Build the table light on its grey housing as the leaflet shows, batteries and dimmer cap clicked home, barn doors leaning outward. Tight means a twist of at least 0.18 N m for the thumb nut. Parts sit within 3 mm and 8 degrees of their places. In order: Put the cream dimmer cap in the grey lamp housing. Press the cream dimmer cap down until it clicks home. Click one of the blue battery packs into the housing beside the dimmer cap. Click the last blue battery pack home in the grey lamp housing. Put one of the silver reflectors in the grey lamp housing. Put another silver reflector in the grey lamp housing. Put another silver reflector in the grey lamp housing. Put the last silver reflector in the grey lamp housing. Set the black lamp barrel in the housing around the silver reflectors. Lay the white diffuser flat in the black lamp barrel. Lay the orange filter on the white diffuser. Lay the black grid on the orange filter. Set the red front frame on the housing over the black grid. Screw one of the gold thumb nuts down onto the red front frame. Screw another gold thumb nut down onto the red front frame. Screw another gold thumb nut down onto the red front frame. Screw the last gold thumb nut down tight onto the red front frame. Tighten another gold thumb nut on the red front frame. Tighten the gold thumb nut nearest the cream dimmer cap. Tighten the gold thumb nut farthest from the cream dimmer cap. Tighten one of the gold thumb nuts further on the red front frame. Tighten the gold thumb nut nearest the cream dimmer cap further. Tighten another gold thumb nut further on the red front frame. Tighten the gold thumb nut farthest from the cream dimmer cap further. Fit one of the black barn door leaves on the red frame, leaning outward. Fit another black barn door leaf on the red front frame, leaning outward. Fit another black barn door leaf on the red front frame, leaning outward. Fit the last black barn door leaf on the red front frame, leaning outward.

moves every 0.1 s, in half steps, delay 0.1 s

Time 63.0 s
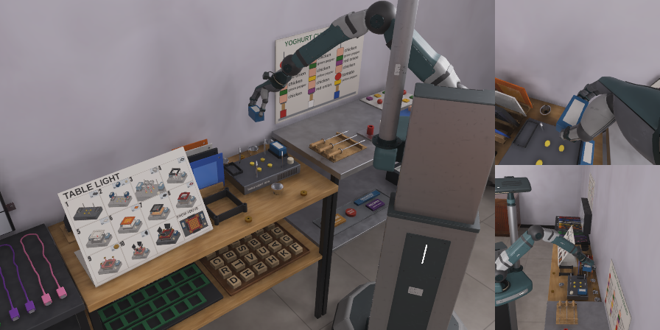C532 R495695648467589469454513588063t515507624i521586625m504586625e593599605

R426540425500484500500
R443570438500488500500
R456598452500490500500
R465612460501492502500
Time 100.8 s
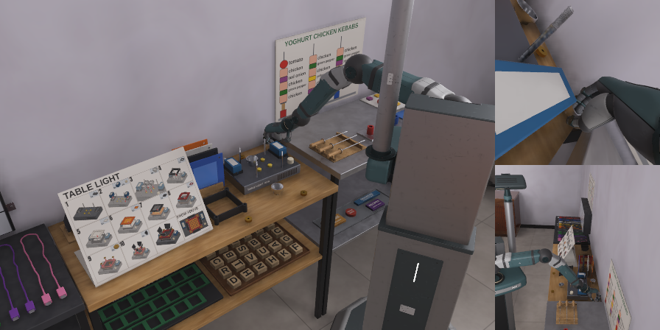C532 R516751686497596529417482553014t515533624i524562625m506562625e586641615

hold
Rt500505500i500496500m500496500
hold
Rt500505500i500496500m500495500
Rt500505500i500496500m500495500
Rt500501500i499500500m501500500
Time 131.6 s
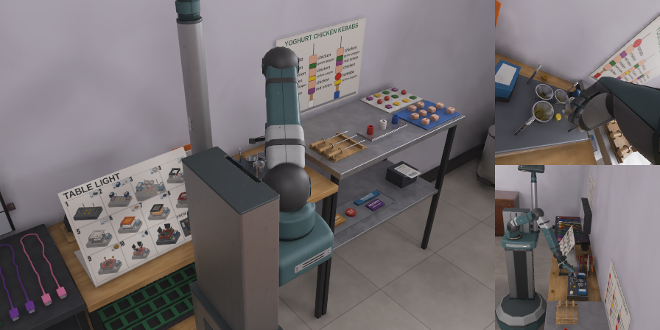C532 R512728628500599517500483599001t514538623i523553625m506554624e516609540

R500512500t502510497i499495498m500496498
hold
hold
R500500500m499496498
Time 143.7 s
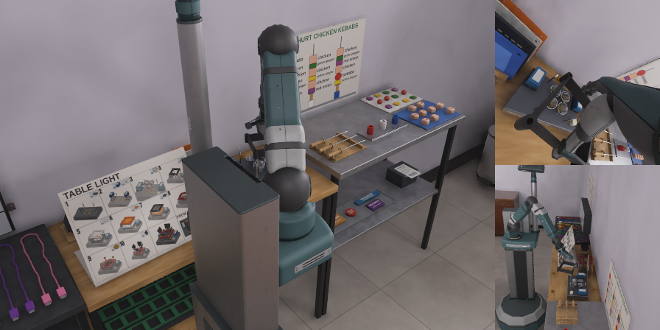C532 R508705611516599505474500597096t515482620i522611621m505610623e513588522

B537500493
B550500491
Rt498519504i499481505 B557499489
R500500500500500500500 B560499488
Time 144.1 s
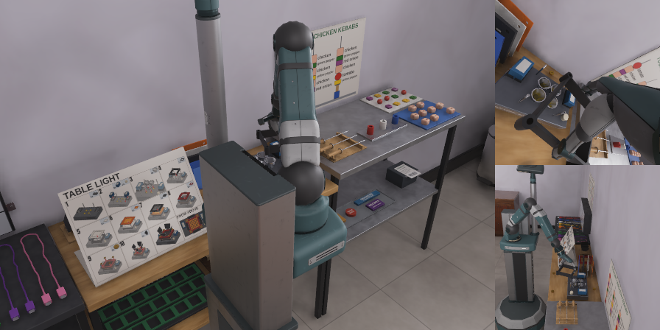C532 R522705619516599504476500597096t515482620i522611621m505610623e525588529

B557499490
B550500492
B539500493
B524500495
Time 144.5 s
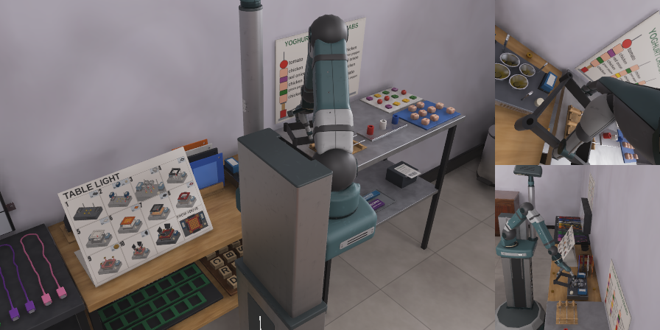C532 R549705633516599504479500598096t515482620i522611621m505610623e551588544

B510500499
B502500511
Rt499518504m500487502 B503500528
R498498499 B506500546
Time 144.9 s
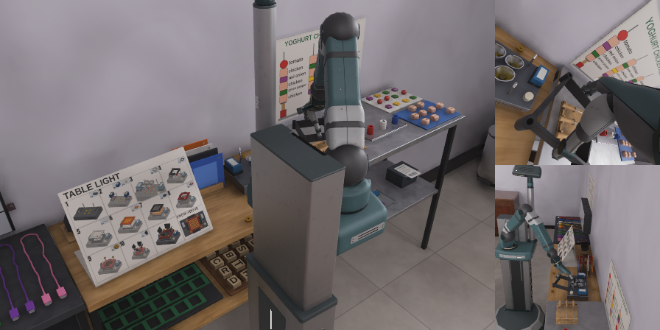C532 R552705635516599504479500598096t515482620i522611621m505610623e553588545

B509500559
R498500499 B510501567
B511501571
B511501569
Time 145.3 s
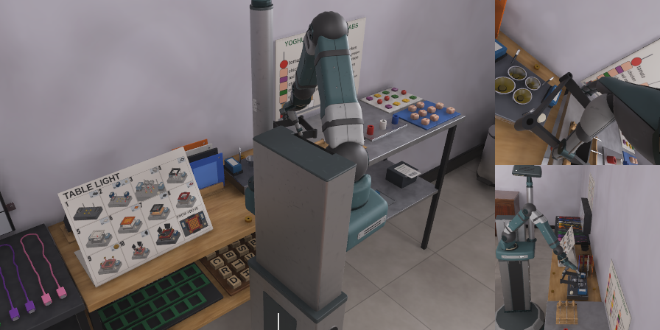C532 R526705636515599507461500592096t515482620i522611621m505610623e543588549

B510500562
B508500551
B505500536
R500498500 B503500520
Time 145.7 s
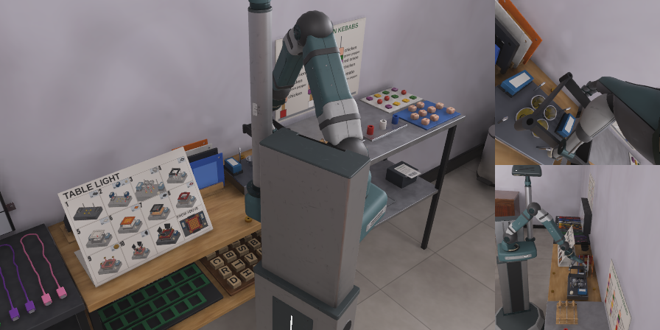C532 R504705634514599509446500584096t515482620i522611621m505610623e536588551

Rt500518504i498480505
R503500500
R503500500
hold
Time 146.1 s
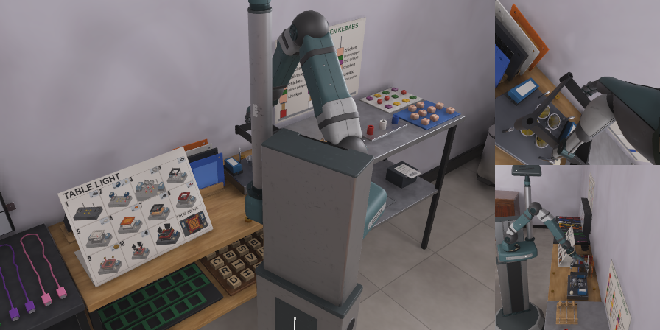C532 R501705634514599510444500583096t516482620i521611621m504610623e535588551

hold
R501504501
R506526503
R509550505
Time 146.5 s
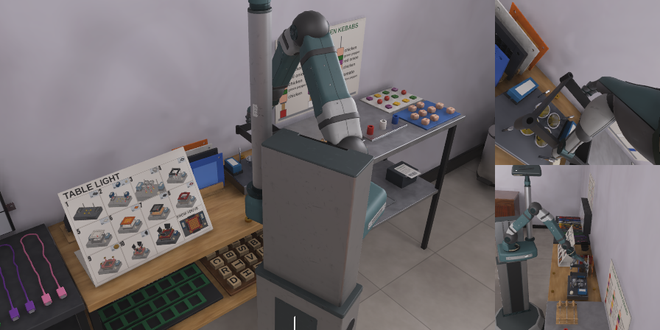C532 R502705634514599510444500583096t516482620i521611621m504610623e535588551

R507562504500502500500t498517504i500480505
R504556501
R501536499
R500516500
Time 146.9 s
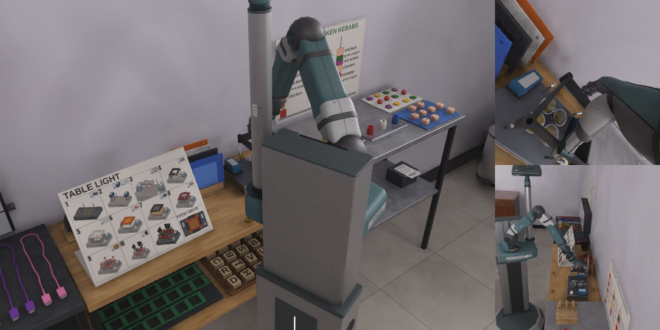C532 R503717635514599509445500584096t516481620i521610621m505609624e533594558

hold
hold
hold
R497512500500498500500
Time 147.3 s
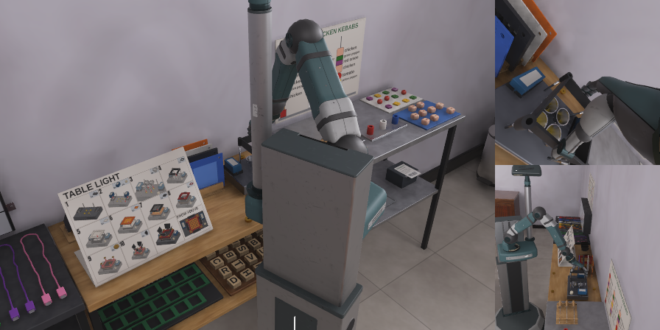C532 R503719635514599510445500584096t516481620i522610621m505609624e533596559

R496524499499498499500
R497528500
R499522501
R500514500
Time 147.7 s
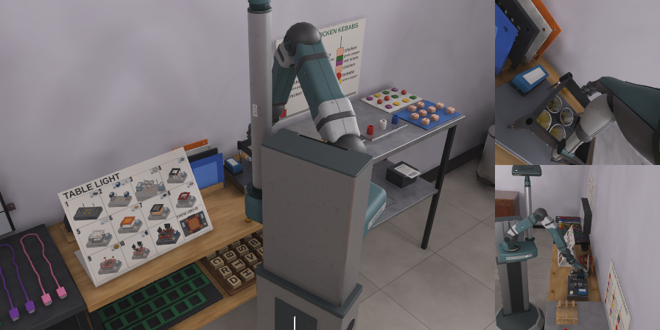C532 R502724635515599509444501583096t516481620i522610621m505609624e532599562

R499506499t497517504i499481505
hold
R501500499
hold
hold
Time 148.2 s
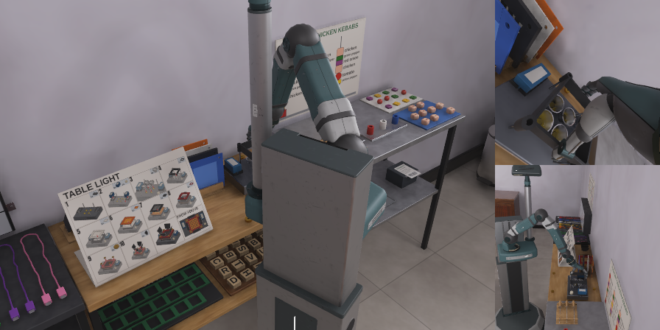C532 R502725635514599509445500583096t515481620i522610621m505609624e532600562

hold
R500508500
R500520500
R500536500
R500548500
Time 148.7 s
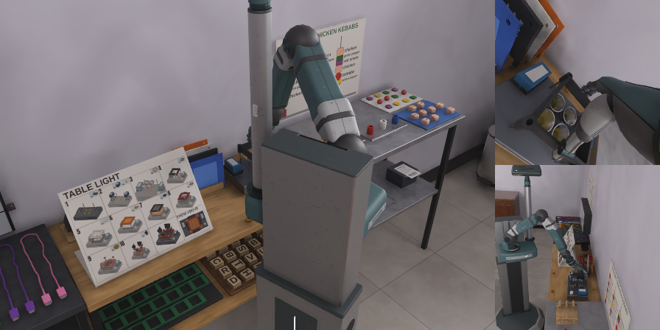C532 R502728635514599509445500583096t515481620i521610621m505609624e531602564

R500552500
R500548500
R501534499t499516504
R500520500
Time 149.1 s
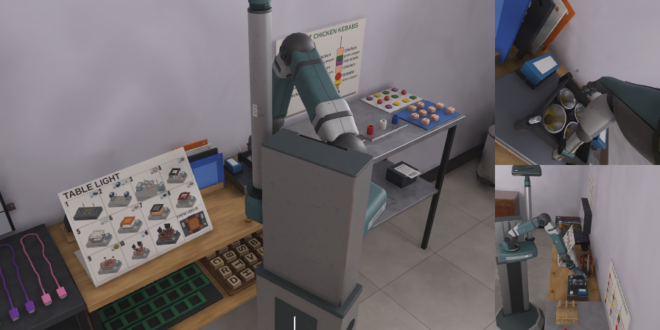C532 R502737635515599509445501583096t515481620i521610621m505609624e529608568

R500508500
R500502500
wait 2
Rt500508502i500491503m500494501
Rt499500500i500500501m500500501
Rt500498499i500502499m500502499
Rt499495497i500502497m500504497
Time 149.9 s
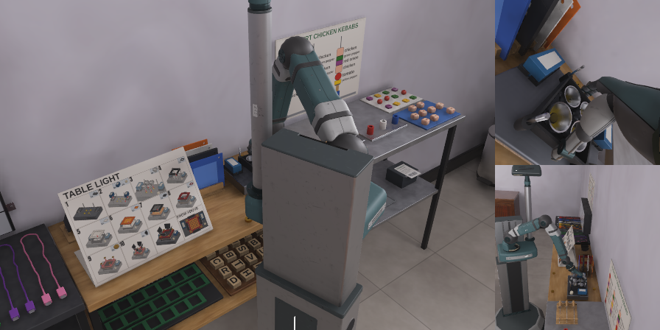C532 R502740635515599509445500583096t515480619i522613621m505611624e529610569

Rt500493495i500507493m500510492
Rt499493494i500509493
Rt498497497i500506497
Rt500500499
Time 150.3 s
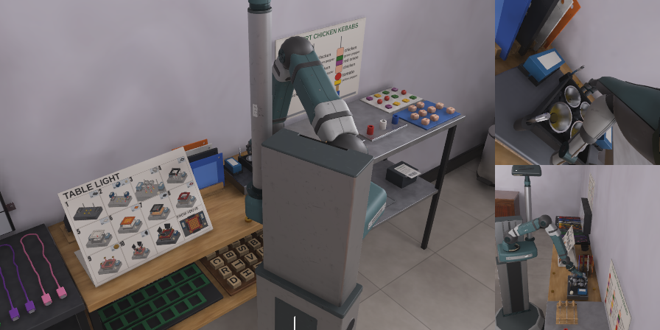C532 R502740635514599509445500583096t515473615i522619615m505619617e529610569

R500494500t501501501
R501480499
R501468499
R500458500
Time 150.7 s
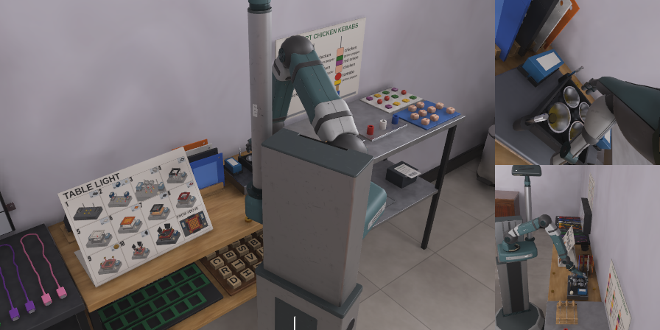C532 R502737635514599509445500583096t515473614i522621615m505621616e529607568

R500464500
R500480500
R500492500
R500498500
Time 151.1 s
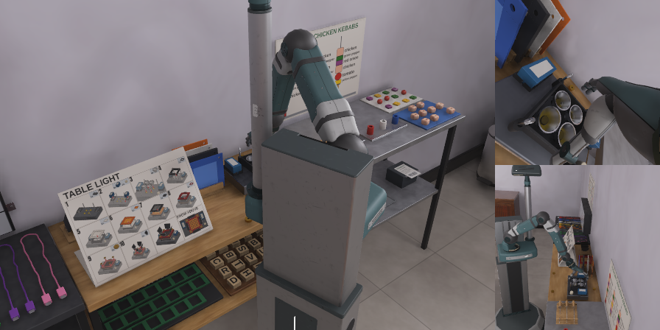C532 R502732635514599509445500583096t515473614i522621615m505621616e530604565

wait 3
Rt500501500i500499501
Rt500503502i500496503m500498502
Rt501508505i500491506m500493505
Rt500512507i500488508m500488508
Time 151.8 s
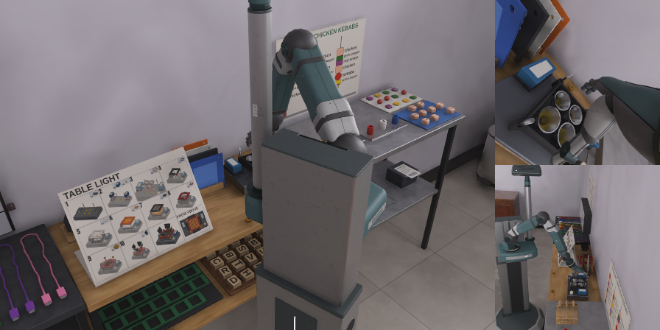C532 R502732635514599509445500583096t515475616i522618617m505620617e530604565

Rt499512506i500489506m500488507
Rt500508504
hold
hold
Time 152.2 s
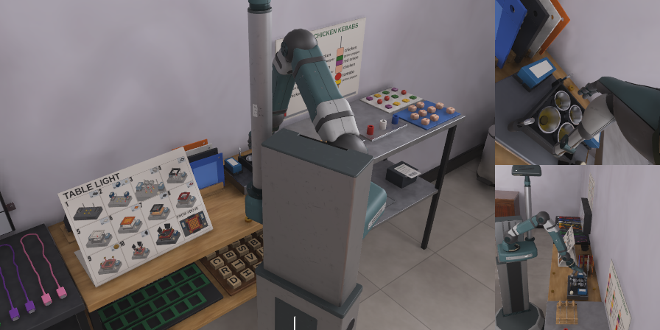C532 R502732635514599509445500583096t515487623i522606624m505607625e530604565

hold
R496490499t500504501i500497501m499496500
R489476500499500501500t500516501i500483501m499487500
R479454499500500503500t500516501m500487500
